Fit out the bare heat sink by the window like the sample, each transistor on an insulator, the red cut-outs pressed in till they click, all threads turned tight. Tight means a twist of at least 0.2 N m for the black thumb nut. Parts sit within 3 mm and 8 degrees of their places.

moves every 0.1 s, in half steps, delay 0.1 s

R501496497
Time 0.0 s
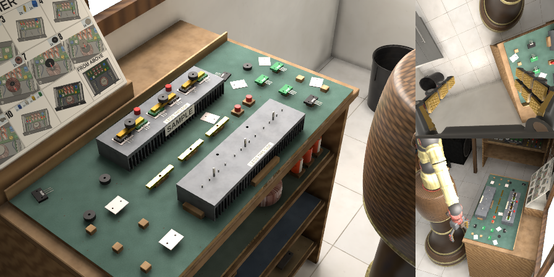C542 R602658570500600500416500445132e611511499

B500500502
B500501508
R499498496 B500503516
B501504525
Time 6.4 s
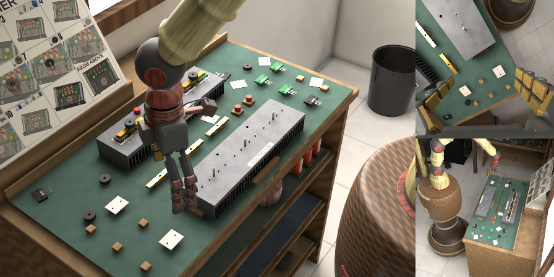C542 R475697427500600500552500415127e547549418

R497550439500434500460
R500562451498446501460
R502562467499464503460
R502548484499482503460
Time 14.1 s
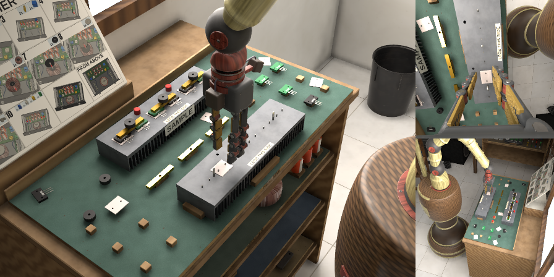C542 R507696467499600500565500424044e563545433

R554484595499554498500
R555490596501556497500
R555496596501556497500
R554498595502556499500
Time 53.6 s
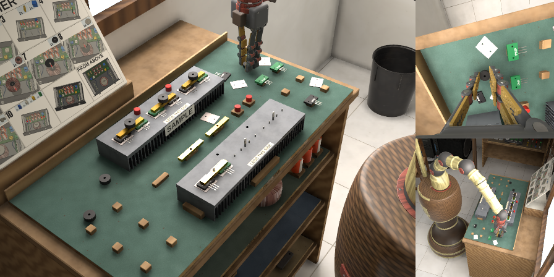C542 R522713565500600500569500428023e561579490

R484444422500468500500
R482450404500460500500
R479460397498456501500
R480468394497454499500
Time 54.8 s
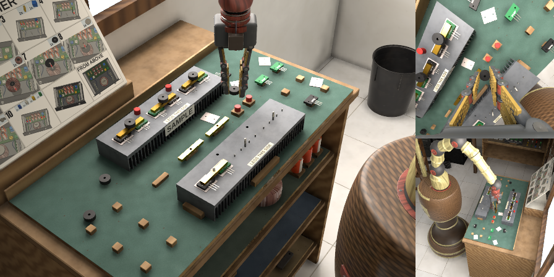C542 R509696506500600500600500507023e561552452

R478490390498452501500
R478490390498454501500
R478492390498454501500
R476494391498452501500
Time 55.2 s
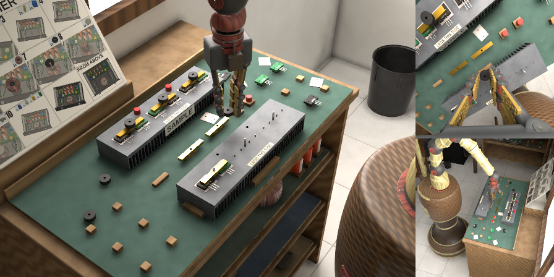C542 R503694481500600501590499543023e561548440

R476498391498452501500
R477500393498454501500
R481504402496458501500
R482506417496464501500
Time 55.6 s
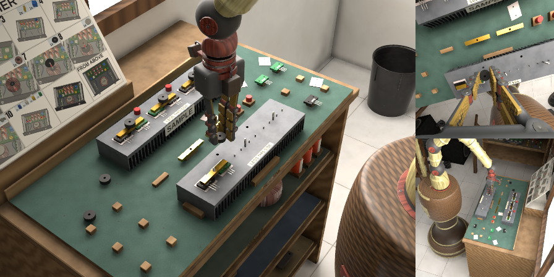C542 R498695460500600501572499569023e560546431

R489510440498474501500
R494512462498484501500
R498506484498492501500
hold
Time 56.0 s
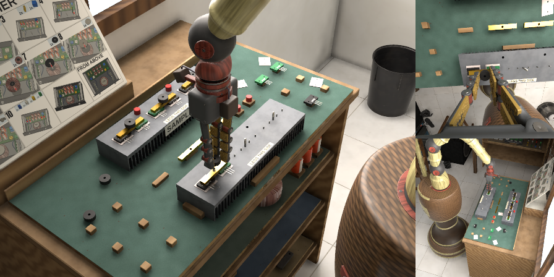C542 R496697451500600500562500578023e558547428

hold
R502498499
hold
hold
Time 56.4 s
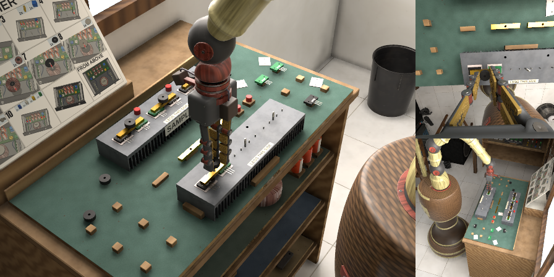C542 R496698451500600499562500579023e558547428

R502500499
R502504499
R502506499
R502506499
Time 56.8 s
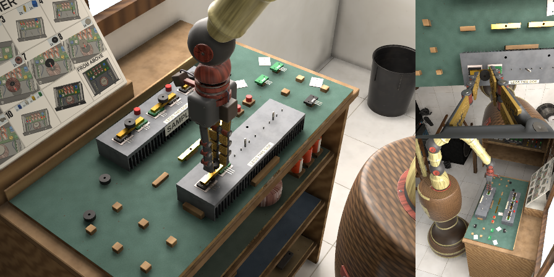C542 R496699451500600500562500579023e557547428

R502504499
R504506499
R502508499
R502498499
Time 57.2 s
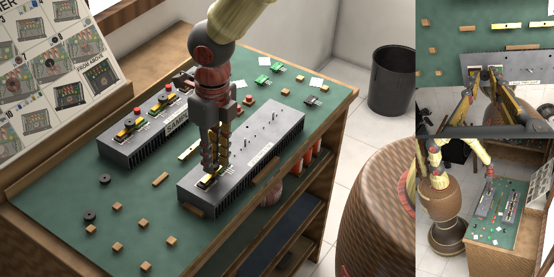C542 R496699451500600500562500579023e556548428

hold
hold
hold
hold
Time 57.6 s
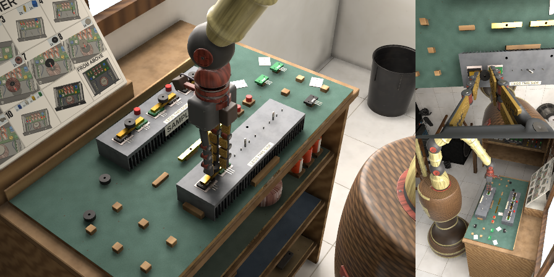C542 R496700451500600500562500579023e557548428

hold
R502500499
R500502500
hold
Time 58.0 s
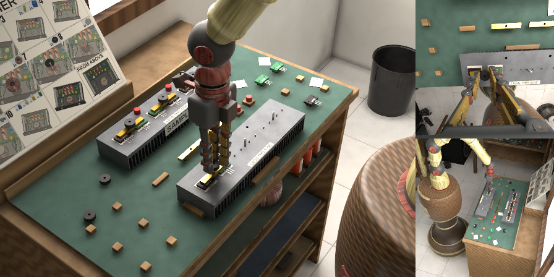C542 R496700451500600499562500579023e557548428

R501498497
R503498497
hold
R504498499
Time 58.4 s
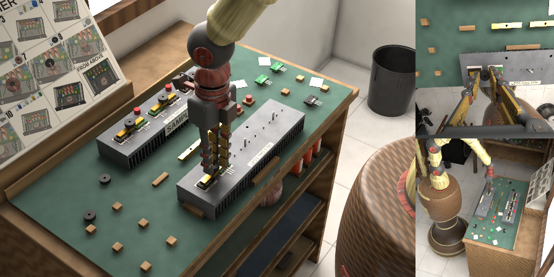C542 R496700451500600500562500579023e557548428

R504498500
R503496501
R502496499
hold
hold
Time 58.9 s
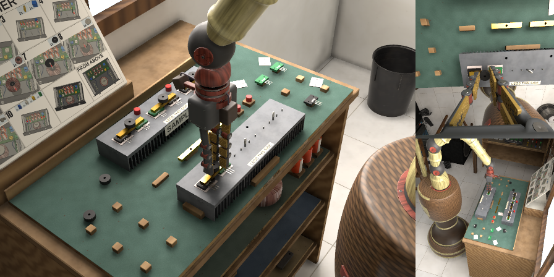C542 R496700451500600500562500579023e557548428

R502496499500546500500
R502496499502592499500
R502498499502616499500
R502498499500616500500
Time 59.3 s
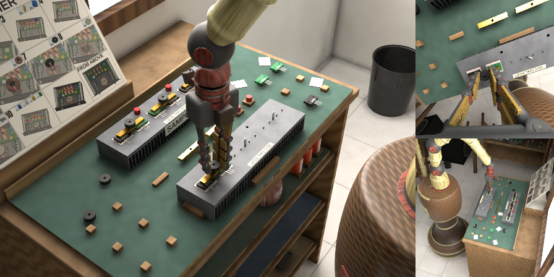C542 R496700451500600500592500539023e556548428

R502498499500616500500
R502496499500616500500
R502496499501616497500
R504496499501616497500
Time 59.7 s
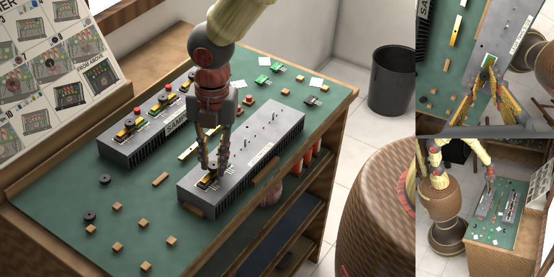C542 R496700451501600500592499460023e556548429

R504498499500618500500
R502498499500618500500
R502496499500618500500
R502494499502616499500
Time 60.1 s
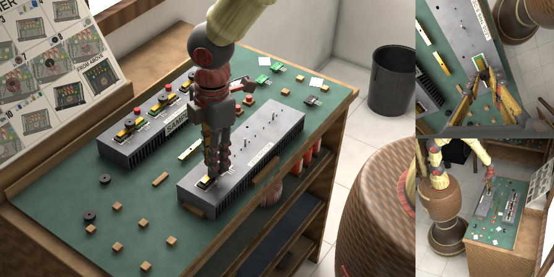C542 R496700451501600499533499406023e556548429

R502494499502616499500
R502494499500618500500
R504494499500618500500
R504494499500618500500
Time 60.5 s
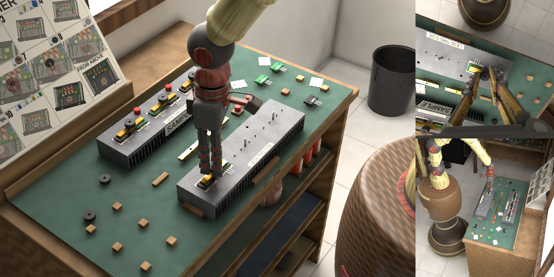C542 R496700451500600499453499412023e556548429

R502494499502616499500
R502494499501616497500
R502494499500618500500
R502494499500618500500
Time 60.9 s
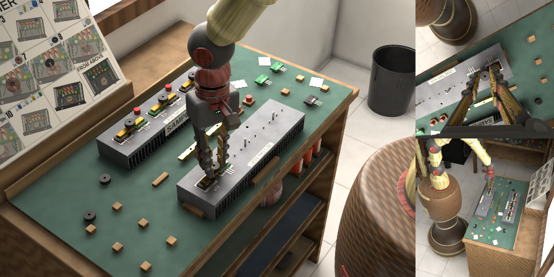C542 R496700451500600499404500474023e556548429

R501494497502618499500
R501494497502616499500
R501494497502616499500
R501494497500618500500
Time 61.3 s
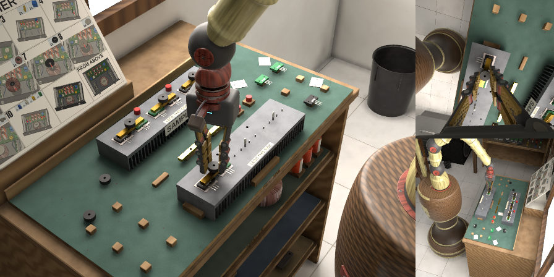C542 R496700451500600499415500552023e556548429

R502494499500618500500
R502494499500618500510
R502494499500618500508
R500494500499610498500
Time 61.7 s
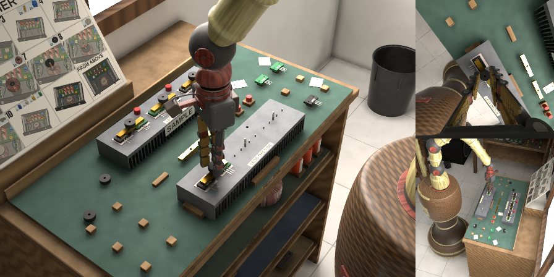C542 R496700451500600500491500600023e557548429

R500494500499572498500
R502494499500530500500
hold
hold
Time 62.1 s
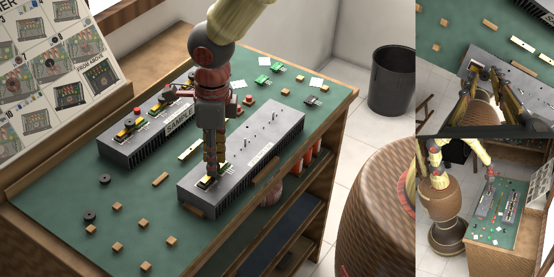C542 R496700451500600499513501599031e557548429

hold
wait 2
R502498499500454500500
R502498499500408500500
R502498499500384500500
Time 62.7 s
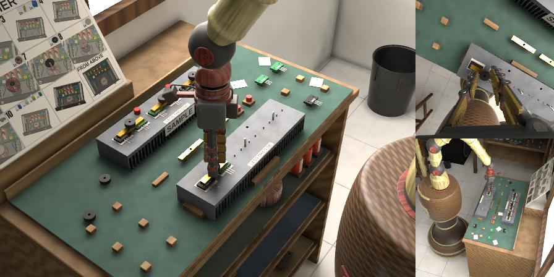C542 R496700451500600499493501600031e556548429

R504496499500382500500
R504496499501382502500
R504496499499382503500
R504496499498382501500
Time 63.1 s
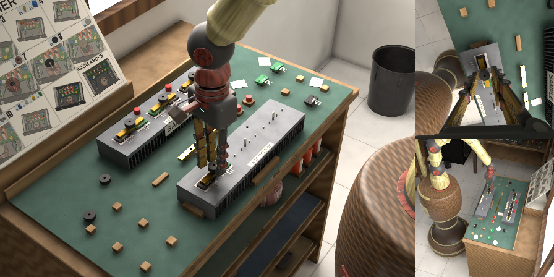C542 R496700451500600500422500563031e557548429

R502496499500382500500
R500498500500382500500
R502498499498382501500
R502496499498382501500
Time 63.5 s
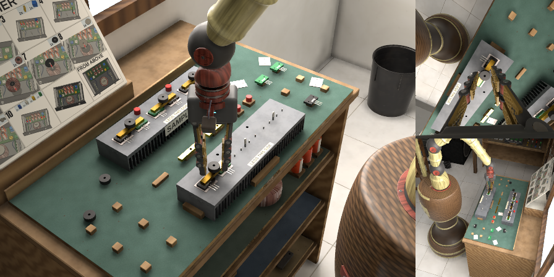C542 R496700451501600499403500475031e556548429

R504496499501382502500
R504496499501382502500
R504498499500382500500
R502496499500384500500
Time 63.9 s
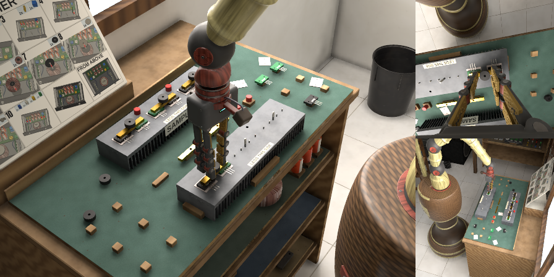C542 R496700451500600499444500417031e556548429

R502498499498384501500
R502496499498382501500
R502496499500382500500
R501496497501382502500
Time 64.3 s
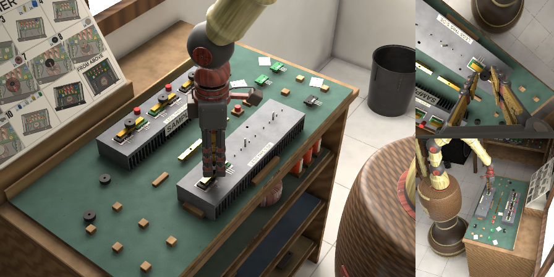C542 R496700451501600499523499403031e556548429

R501498497499382503500
R502498499498382501500
R502496499500382500500
R502496499501382502500
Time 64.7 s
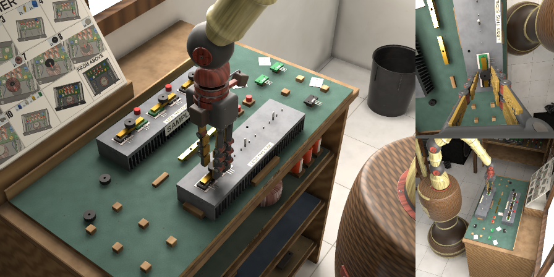C542 R496700451501600499592499460031e556548429

R504496499499382503500
R504496499498382501500
R504496499500382500500
R501498497501382502500
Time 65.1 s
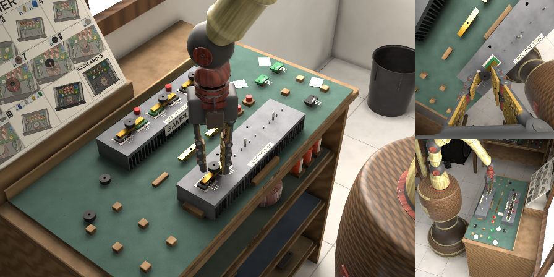C542 R496700451501600499595499530031e556548429

R501498497501390502469
R504496499500432500500
R504496499500486500500
R502496499500546500500
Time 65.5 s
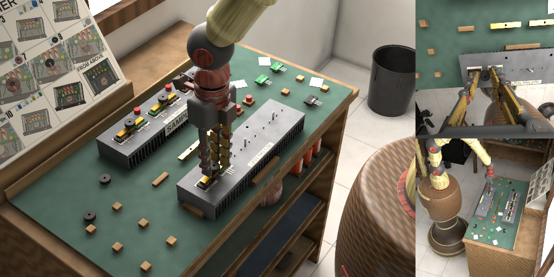C542 R496700451501600500562500578031e556548428

R502498499500590500500
R502498499500612500500
R502498499500618500500
R502498499502618499500
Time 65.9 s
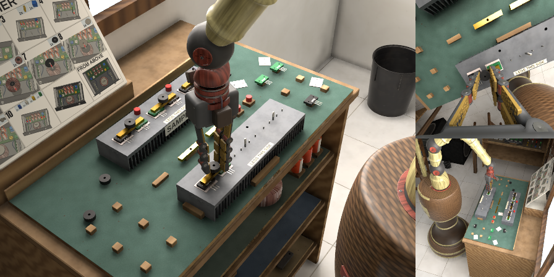C542 R496700451501600499595500530023e556548429

R502498499502618499500
R502498499500616500500
R502498499500616500500
R502498499500618500500
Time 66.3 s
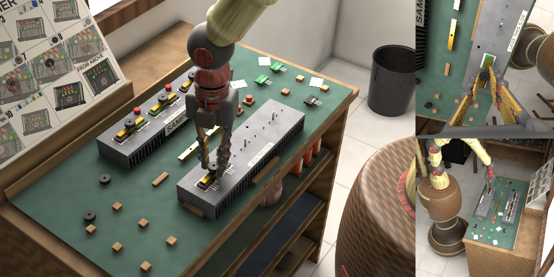C542 R496700451500600500587499451023e556548429

R502498499500618500500
R502498499500618500500
R502498499499618498500
R502498499499618498500
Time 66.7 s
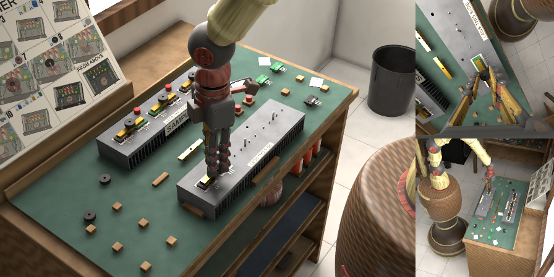C542 R496700451500600499512499401023e556548429

R502498499500616500500
R502498499502616499500
R502498499502618499500
R502498499502618499500
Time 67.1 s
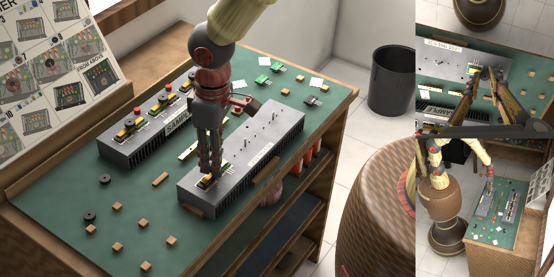C542 R496700451501600499444500417023e556548429

R502498499502618499500
R502498499502616499500
R502498499502616499500
R502498499502616499500
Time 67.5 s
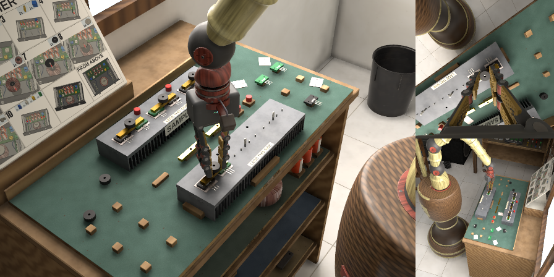C542 R496700451500600499400500494023e556548429

R502498499502618499500
R502498499500618500500
R502498499500618500500
R502498499499618498500
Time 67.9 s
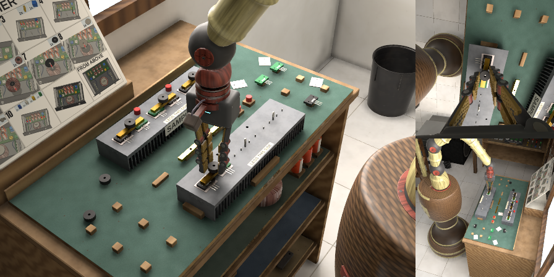C542 R496700451500600499421500561023e557548429

R502498499501618497510
R502498499501616497508
R502496499500610500500
R502496499500572500500
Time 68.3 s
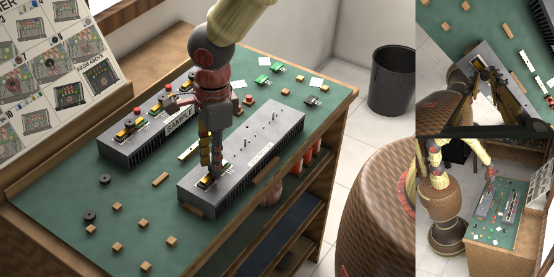C542 R496700451500600499500501600028e556548429

R502496499500530500500
hold
hold
hold
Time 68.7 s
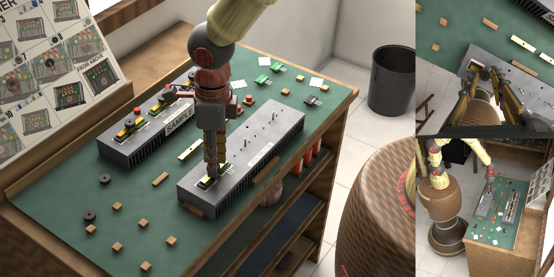C542 R496700451500600499513501599031e556548429

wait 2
R504498499500454500500
R504498499500408500500
R504496499501384502500
R502496499499382503500
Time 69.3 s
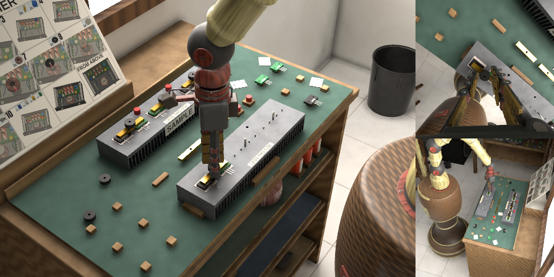C542 R496700451500600500463500593031e556548429

R502496499498382501500
R502496499500382500500
R502496499500382500500
R504498499498382501500
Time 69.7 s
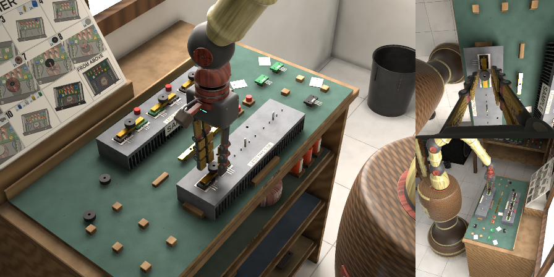C542 R496700451500600500411501545031e556548429

R502498499498382501500
R503498501499382503500
R502496499501382502500
R504496499501382502500
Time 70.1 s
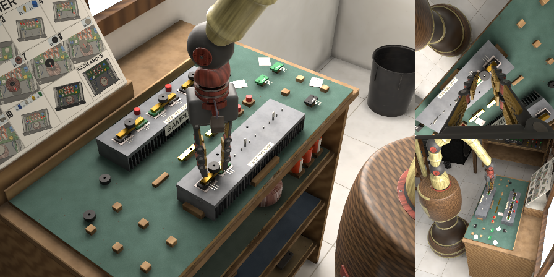C542 R496700451500600499406500465031e556548429

R504496499500382500500
R502498499500382500500
R502496499500382500500
R502496499498382501500
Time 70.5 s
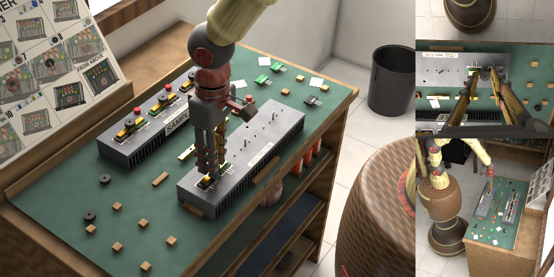C542 R496700451501600499462500407031e556548429

R502496499498384501500
R502498499499384503500
R502498499501382502500
R504496499501382502500
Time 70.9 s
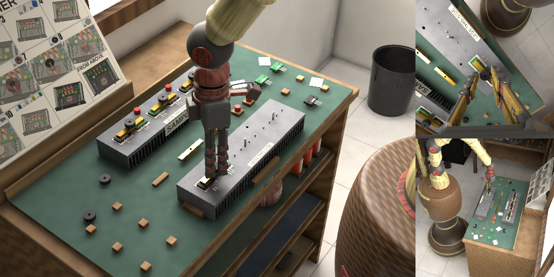C542 R496700451500600499551499414031e556548429

R501496497500382500500
R501496497500382500500
R502498499500382500500
R504496499499382503500
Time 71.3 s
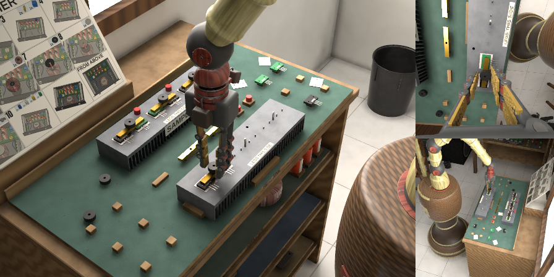C542 R496700451501600500595499469031e556548429

R504496499499382503500
R502496499499382503500
R502498499500382500500
R501498497500390500469
